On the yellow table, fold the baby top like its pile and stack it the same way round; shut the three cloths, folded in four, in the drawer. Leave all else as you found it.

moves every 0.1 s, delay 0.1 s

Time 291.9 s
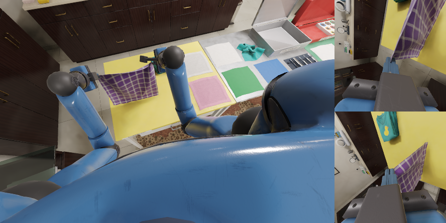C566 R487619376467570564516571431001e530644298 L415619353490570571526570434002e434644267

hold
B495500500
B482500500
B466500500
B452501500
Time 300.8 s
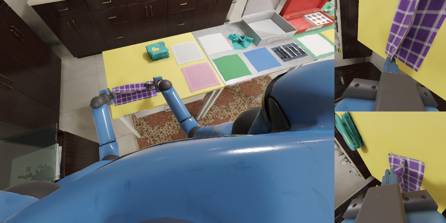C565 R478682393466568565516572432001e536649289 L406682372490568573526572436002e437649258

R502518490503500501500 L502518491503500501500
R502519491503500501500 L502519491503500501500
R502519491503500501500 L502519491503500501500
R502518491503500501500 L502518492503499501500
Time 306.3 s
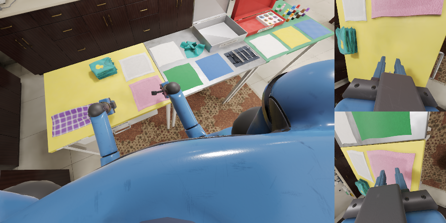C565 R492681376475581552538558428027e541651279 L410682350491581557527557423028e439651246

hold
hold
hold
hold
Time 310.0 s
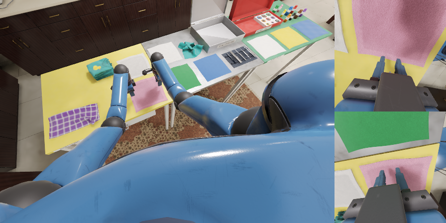C565 R485689397498600504541505409030e519628327 L437689376498600504542505409031e441630298

R499521503498500499500 L502522503497500499500
R499522503498500499500 L502521504
R499521504498500499500 L502520505498500499500
R499515503 L501515504
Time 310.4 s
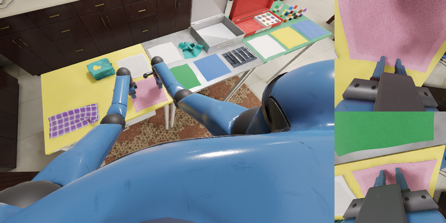C565 R486697397499600501541501409030e519626329 L438697376499600501542501409031e441628300

hold
R498505504500500500497 L500504503500500500497
hold
L499505504
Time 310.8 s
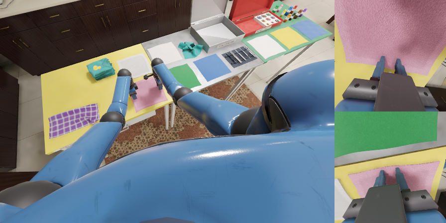C565 R486699397500600500541500409030e518624330 L439699376500600500542500409031e441626302

L499505505500500500509
hold
hold
hold
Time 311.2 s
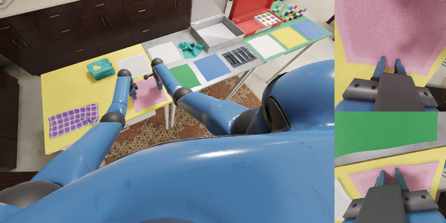C565 R486699397500600500541500409027e518624330 L439699376500600500542500409030e440627302

R498506504500500500503 L500506504
R498507504
L499507504
R498506505499500500494 L499507505499500500494
R498507505
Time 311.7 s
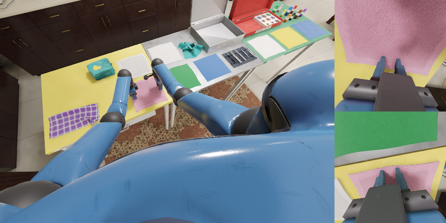C565 R486700397500600501541501409030e518625330 L439700376500600500542500409030e441627302

R498507505500500500493
L500508504
hold
L500507504
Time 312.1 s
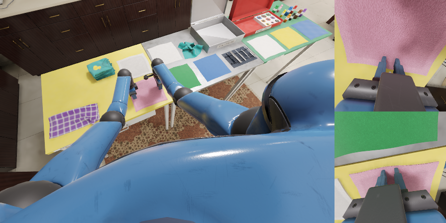C565 R486700397500600501541501409024e518625331 L439700376500600500542500409024e440626303

R498508505499500500494 L500507504500501500493
L499508504
R498507504 L499508504
hold
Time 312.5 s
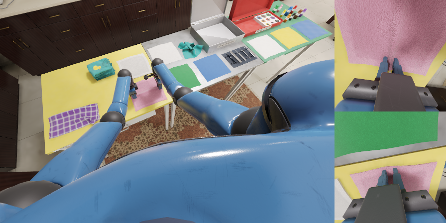C565 R486700397499600500541501409018e518624331 L439700376500600500541500409017e441626302

R498507505500499499493 L499508504499500499494
R498508505
R498508505500500500500
hold
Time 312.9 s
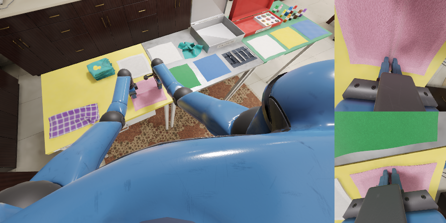C565 R486700397500600501542501409012e518624331 L438700376500600500541500409012e440626303

R498507505499500500496 L499508504500500500496
R498508505
hold
hold
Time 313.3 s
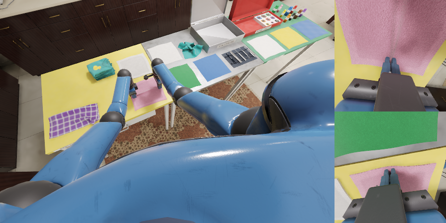C565 R486700397500600500542500409007e518624331 L438700376500600500541500409006e440626302

R498508505500500500495
hold
hold
hold
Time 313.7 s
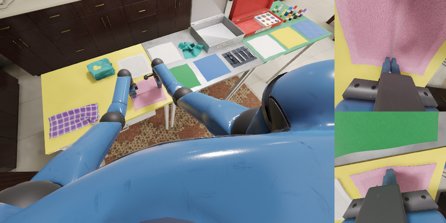C565 R486700397500600501542501409000e518624331 L438700376500600500541500409006e440626302

hold
hold
hold
hold
hold
R498507505
hold
R498508505
hold
hold
hold
hold
L499509504
hold
L499508504
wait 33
R498502504499500499508
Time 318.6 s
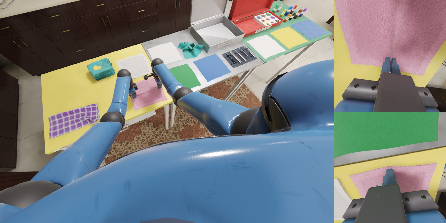C565 R486700397500600501542501409000e518624331 L439700376500600500541500409006e440626302

R498497504499500499525
R498498505
R497501505499500500540 L499508504499500500495
hold
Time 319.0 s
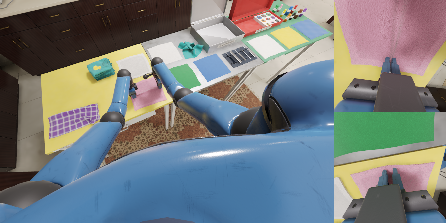C565 R486698397500600500542500409023e518625330 L439700376500600500541500409006e440626302

R498504506500500500500
hold
R498505505
R497509505
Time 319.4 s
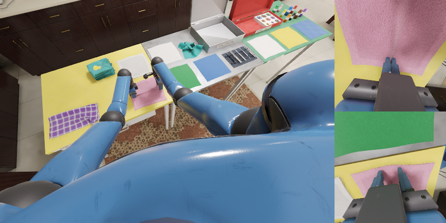C565 R486697397500600500542500409042e518625330 L438700376500600500541500409004e440626303

R497514505
R497512505
hold
hold
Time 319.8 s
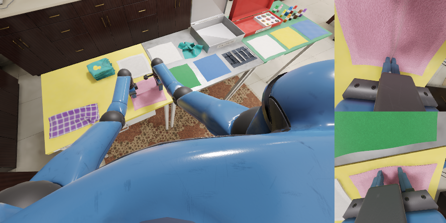C565 R486700397500600500542500409042e518624331 L438700376500600500541500409004e440626303

R498507505
R498508505
hold
R498509505
R498509505500500500496
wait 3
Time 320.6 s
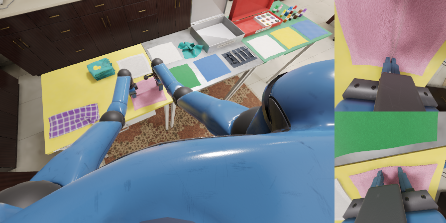C565 R486700397500600500542500409041e518624331 L438700377500600500541500409004e440626303

R498510504499500500496
hold
R498509504499500499495
hold
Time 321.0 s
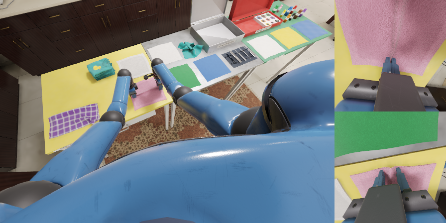C565 R486700397500600500542500409034e518624332 L438700377500600500541500409004e440626303

R498509504499500500496
hold
R498510504500500500496
hold
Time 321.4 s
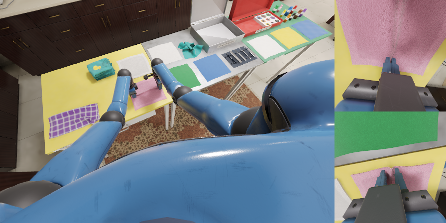C565 R486700397500600500542500409026e517623332 L438700376500600500541500409004e440626303

R499510504499500500496
hold
R499509504499500499495
hold
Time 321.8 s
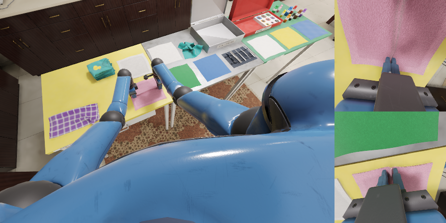C565 R486700397500600500542500409018e518624332 L439700377500600500541500409004e440626303

R498510504499500500496
hold
R498509504499500500497
hold
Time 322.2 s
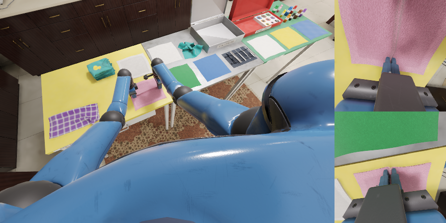C565 R485700397500600500542500409011e517623332 L438700377500600500541500409004e440626303

R498510504500500499497
hold
R498509504
R498509504499500500500
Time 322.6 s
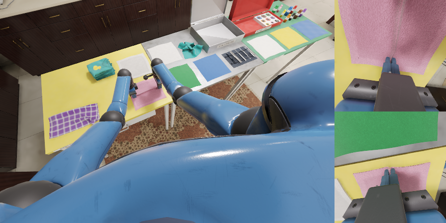C565 R485700397500600500542500409005e517624332 L438700377500600500541500409004e440626303

hold
R498509504499500500490
hold
hold
R499505504 L500504503500500500500
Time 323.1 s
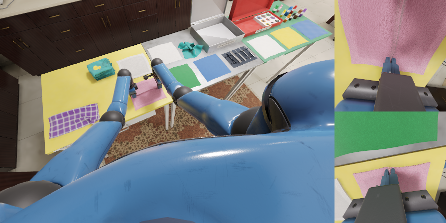C565 R485700397500600500542500409004e517624332 L438700376500600500541500409004e440626303

R499499504500500500500 L500498502
R499491504501500501500 L499490502501499501500
R499483503502500501500 L499483503502499501500
R499480502 L500480501502500501500
